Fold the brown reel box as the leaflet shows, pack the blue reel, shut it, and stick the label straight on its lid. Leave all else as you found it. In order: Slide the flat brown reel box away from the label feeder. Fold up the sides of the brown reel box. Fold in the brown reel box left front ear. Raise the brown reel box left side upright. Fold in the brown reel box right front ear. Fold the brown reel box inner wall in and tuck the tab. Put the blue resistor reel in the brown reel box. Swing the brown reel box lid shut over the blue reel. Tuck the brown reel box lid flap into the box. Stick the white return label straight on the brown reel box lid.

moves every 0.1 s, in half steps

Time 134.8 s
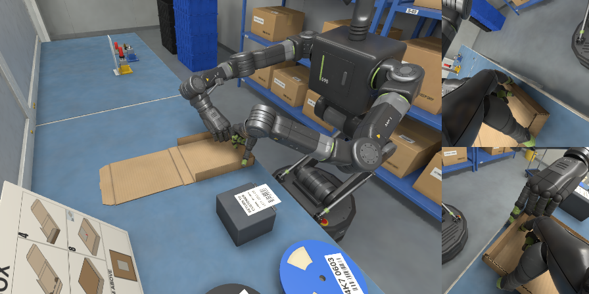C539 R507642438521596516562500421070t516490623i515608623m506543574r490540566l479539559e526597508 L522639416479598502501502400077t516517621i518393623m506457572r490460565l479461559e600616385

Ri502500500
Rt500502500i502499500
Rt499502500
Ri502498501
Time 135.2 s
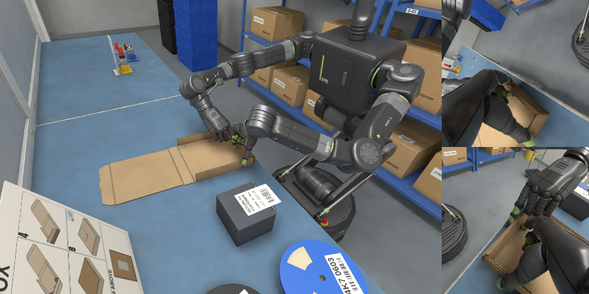C539 R507642438521596516562500421070t516491623i515608622m506543574r490540566l479539559e526597508 L521639416479598502501502400077t516516622i518392623m506457572r490460565l479461559e600616385

Rt499502500
hold
Ri502498501
Ri502497501
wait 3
L501500502
Ri502497501
hold
Ri502496501
Ri502495502
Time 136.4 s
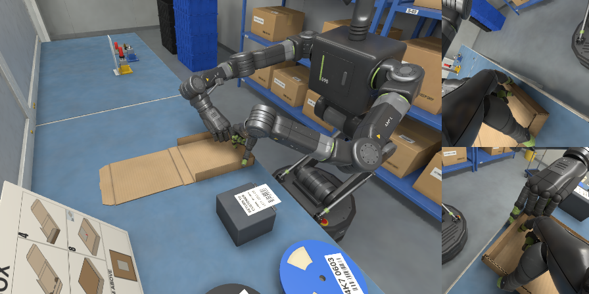C539 R507642438521596516562500421067t516492623i515604623m506543574r490540566l479539559e525597508 L522639416479598502501502400077t515516622i518392623m506457572r490460565l479461559e600616384

Ri502494502
Ri502493502
Ri502493502
Ri502494502
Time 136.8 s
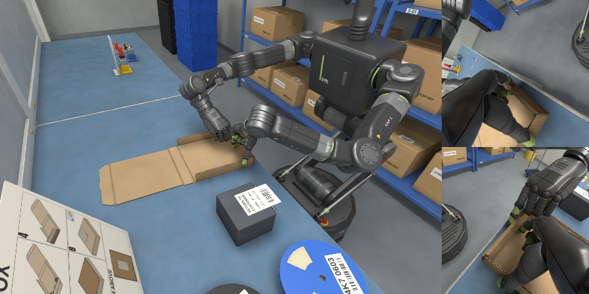C539 R507642438521596516562500421064t516492623i516598625m506543574r490540566l479539559e525597508 L522639416479598502501502400077t515516622i518392623m506457572r490460565l479461559e600616384

Ri502495502
R507500504 L499500502
R512498505500496500500 L496500501
R514498507498496499500
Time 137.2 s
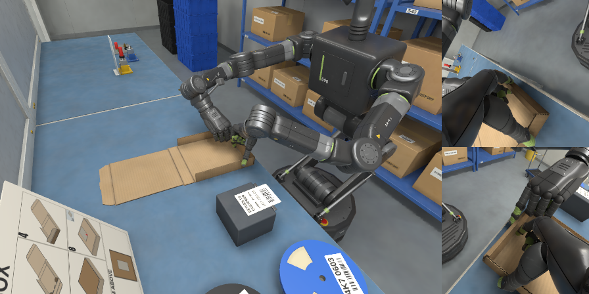C539 R508642439520596517562500422062t515492623i516595627m506543574r490540566l479539559e525597509 L521639416479598502501502400077t516516622i518392623m506457572r490460565l479461559e600616385

R514498507i501500500 L496500501
R514498507i501502499 L496500501
R514496507499496498500i501503499
Ri502504499
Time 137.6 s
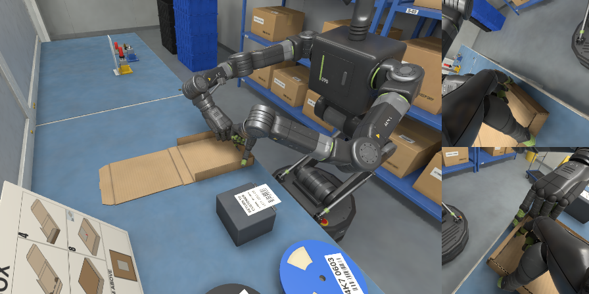C539 R509642440521596516563500422062t515492623i514595626m506543574r490540566l479539559e524598512 L521639416479598502501502400077t516516622i518392623m506457572r490460565l479461559e600616385

Rt501501501
Ri504504500 L498500501
Rt502501501
Rt501501500
Ri504504499
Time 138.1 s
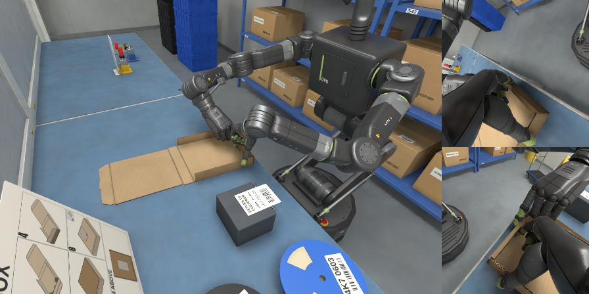C539 R509642440521596516563500422063t517491623i514595626m506543574r490540566l479539559e524598512 L521639416479598502501502400077t516516622i518392623m506457572r490460565l479461559e600616385

Rt501501500i505505499
Rt501502500
Ri505506499
Ri506506499
hold
Rt501500500
hold
Ri506505499
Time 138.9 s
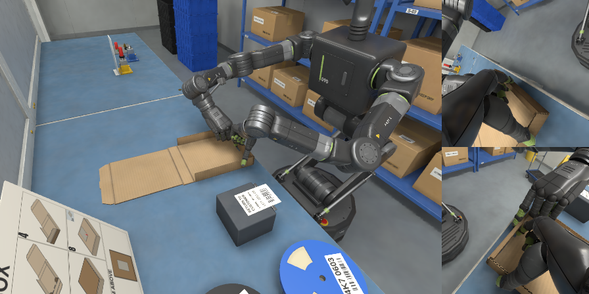C539 R509642440521596516562500422062t518492623i515596626m506543574r490540566l479539559e524598512 L521639416479598502501502400076t516516622i519391623m506457572r490460565l479461559e600616385

Ri505504500
Ri505504500
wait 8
Ri506505499
hold
hold
hold
hold
hold
Ri505504500
hold
hold
Ri505504500
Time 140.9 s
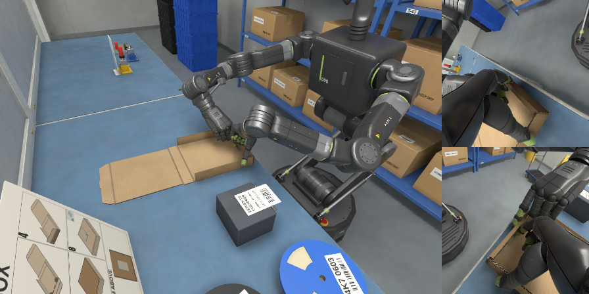C539 R509642440521596516562500422062t519492623i516595626m506543574r490540566l479539559e524598512 L521639416479598502501502400076t516515622i519391623m506457572r490460565l479461559e600616385

hold
Ri505504499
Ri505505499
Ri505506499
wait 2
